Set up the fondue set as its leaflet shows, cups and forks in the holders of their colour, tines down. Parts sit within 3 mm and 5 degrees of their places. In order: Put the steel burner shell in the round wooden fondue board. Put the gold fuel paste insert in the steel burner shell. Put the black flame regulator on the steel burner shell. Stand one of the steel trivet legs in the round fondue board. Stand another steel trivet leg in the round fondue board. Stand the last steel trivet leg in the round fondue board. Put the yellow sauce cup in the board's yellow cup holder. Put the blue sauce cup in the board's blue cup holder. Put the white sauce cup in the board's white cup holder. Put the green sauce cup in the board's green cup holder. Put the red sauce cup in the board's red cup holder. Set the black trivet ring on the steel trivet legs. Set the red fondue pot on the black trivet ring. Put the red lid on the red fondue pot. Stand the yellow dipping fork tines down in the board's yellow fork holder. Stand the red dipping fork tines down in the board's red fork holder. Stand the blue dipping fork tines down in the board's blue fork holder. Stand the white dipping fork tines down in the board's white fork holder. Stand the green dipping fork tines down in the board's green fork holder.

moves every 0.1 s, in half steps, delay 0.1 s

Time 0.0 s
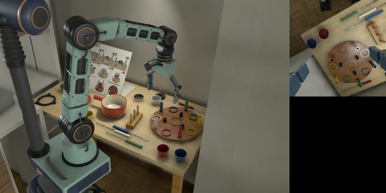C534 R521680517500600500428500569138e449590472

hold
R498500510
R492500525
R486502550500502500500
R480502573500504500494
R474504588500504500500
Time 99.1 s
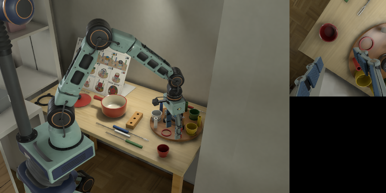C534 R531722502503600501466500594078e458599494

R463552476499510506500
R477540492499504504500
R492520500
hold
hold
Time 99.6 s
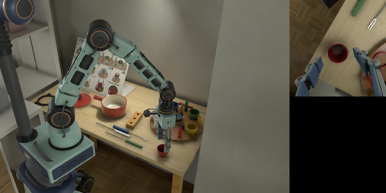C534 R523732498500600500472500596078e461600494

hold
R500510500
R500520500
R502530500
R502534500
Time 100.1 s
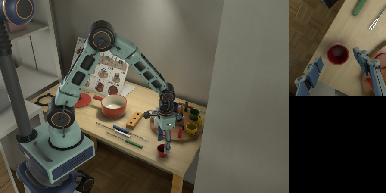C534 R523735498500600500472500596078e463602494

R500530500
R500520500
R500510500
hold
hold
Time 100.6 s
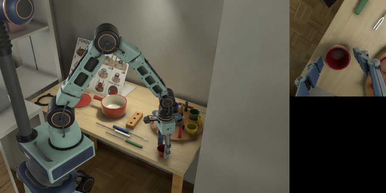C534 R523740498500600500472500596078e466604495

R500500500500502500468
R500500500
hold
hold
hold
hold
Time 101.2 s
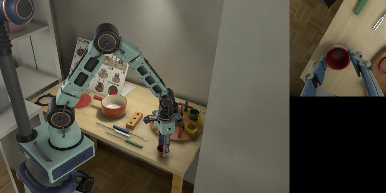C534 R523740498500600500473500596054e466604495

hold
hold
R501484502
R501468511500502500500
R505458536500506500500
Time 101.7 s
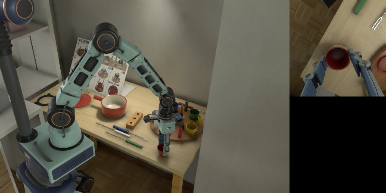C534 R524737499500600500473500596054e464602495

R513458563500508500500
R518468585500510500500
R518480595500512500500
R517492597500512500500
R517500591500510500500
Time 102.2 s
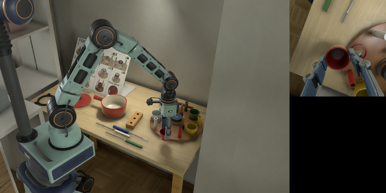C534 R528729520500600499483501599054e463603504

R512508567502506500500
R508510543
R503506519502502499500
R502502507
hold
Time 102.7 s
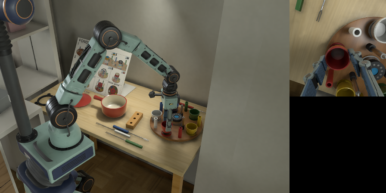C534 R530731531500600500487500599054e465606509

hold
hold
R499506498501500494500
R499512498501500488500
R498512500
R498508500
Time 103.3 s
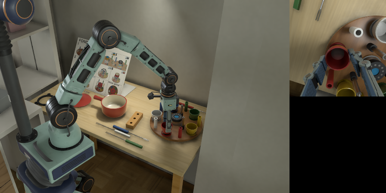C534 R530733531505600501486500599054e463605509

R498506500
hold
R498502500
R498502500
R500504500499500504500
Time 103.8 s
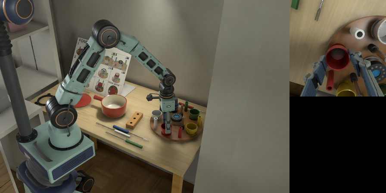C534 R529734531505600500486500599054e464605509

R502504500500500508500
R504506501500500508500
R504508501499500506500
R502506500499500504500
hold
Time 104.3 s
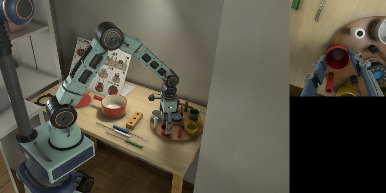C534 R530736531500600500486500599054e467608510

R500502500
hold
R500502500500500500512
hold
hold
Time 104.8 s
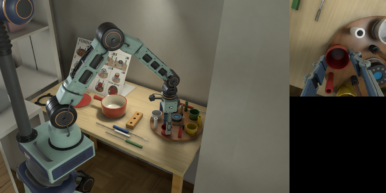C534 R530736531500600500486500599057e467608510

hold
hold
hold
R500484500
R499466504500498500500
R489448520500492500500
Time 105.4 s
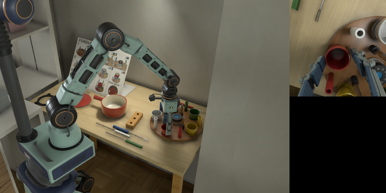C534 R530734531500600500486500599066e466607509

R475442541500486500500
R452448554500482500500
R432458557500480500500
R420468558500478500500
R416474557500478502506
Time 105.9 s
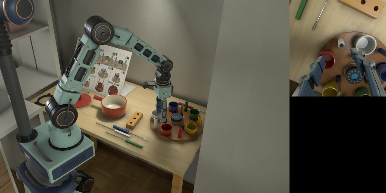C534 R518720543500600500471500596066e453599509

R412480554500478502500
R409484552500478502510
R407486551500478500500
R407488551500478500506
R407490549500478502500
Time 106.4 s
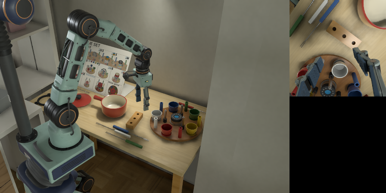C534 R494715558501600500452501588078e440595508

R408492547500478502506
R406496547500478502500
R406496547501478502505
R406498545501478502500
R404498546500478500506
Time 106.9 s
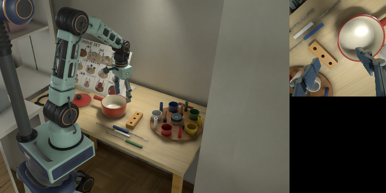C534 R468714570500600500435500576093e432593508

R404500546500478500500
R402502546501478502506
R405502542501478502500
R405504542500478502505
R405506542500478502500
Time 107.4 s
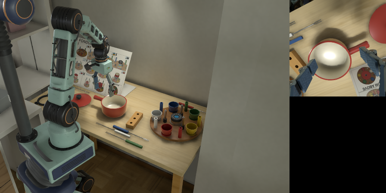C534 R442714582501600500421501561106e428594513

R403508542500478500506
R404508540502478500500
R402510539501478502506
R404512538501480502500
R402514539502478500504
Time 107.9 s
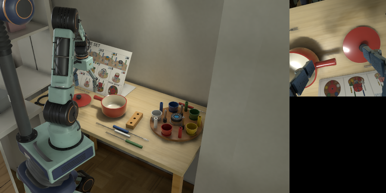C534 R415716594500600499410501543120e423597523

R402516537502478500500
R403518536500478502500
R403522534500478502500e481530553
R401526533502478500500e475534551
R402528531502478500500
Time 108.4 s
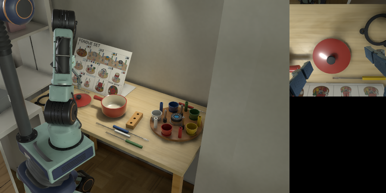C534 R389721603501600499403501524124e417605537

R402532529502478500500
R407540524501478502500
R413548520501478502500
R421558511502480500500
R434562502502484500500
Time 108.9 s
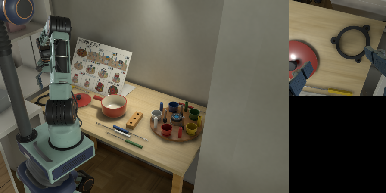C534 R364732610501600499400501503124e405618550

R458552494
R480538491
R493520494
hold
hold
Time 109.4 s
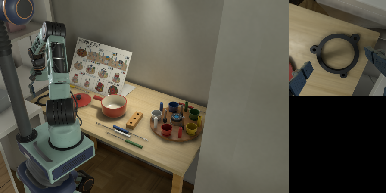C534 R355743609501600500400501498124e401622554

hold
hold
R500512500500498500500
R500524500
R500528500
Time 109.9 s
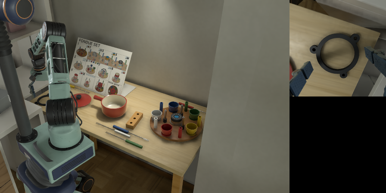C534 R356744609500600500400500497124e400623554

R500520500
R500512498
hold
hold
R500500502502500500474
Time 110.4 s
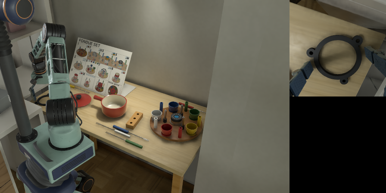C534 R356748609500600500400500497124e400624555

hold
hold
hold
hold
hold
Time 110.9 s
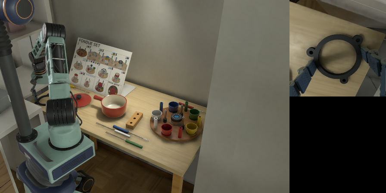C534 R356748609500600501400500497107e400624555

hold
hold
R502484499
R509466496500502502500
R531446491500506502500
R555434485500508500500
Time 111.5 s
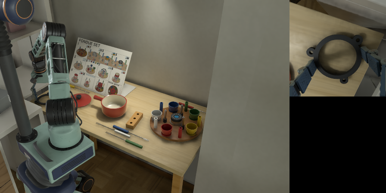C534 R357744608500600501400500498107e403620552

R577438480500508500500
R589452475498508500500
R597462473498510500500
R600466471499510498500
R600472471499508498500
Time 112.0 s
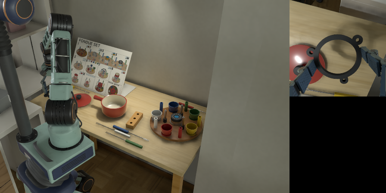C534 R380730602499600501400499507107e416606539

R602476472498508500500
R604478470498510500500
R604480470499510498500
R600484471499510498500
R604486470498510500500
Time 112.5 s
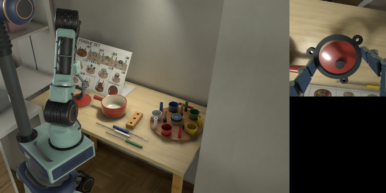C534 R407724594500600501401500515107e425599526

R606486471500510500500
R602486472500508498500
R602488470499508498500
R607490469498510500500
R606492471500510500500
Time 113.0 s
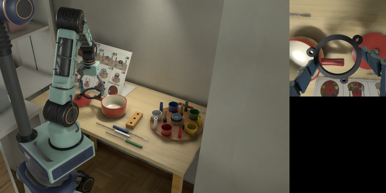C534 R436721586500600500403500523107e432595517

R604492472500510498500
R602492472499510498500
R602492470499508498500
R604494470500508500500
R602496470500510500500
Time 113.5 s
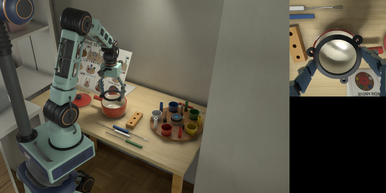C534 R464719578500600500405500532107e439596513

R602496470500510498500
R604496470500510498500
R604496470500510498500e545514495
R604498470499510498500
R604498470500508498500
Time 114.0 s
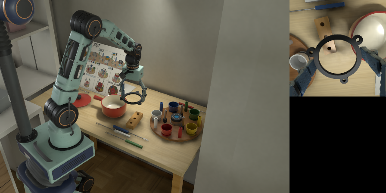C534 R492718570500600501409499540107e450599512

R604500470500508500500
R606500471500510500500
R602502472500510498500
R602502472500510498500
R604502470500510498500
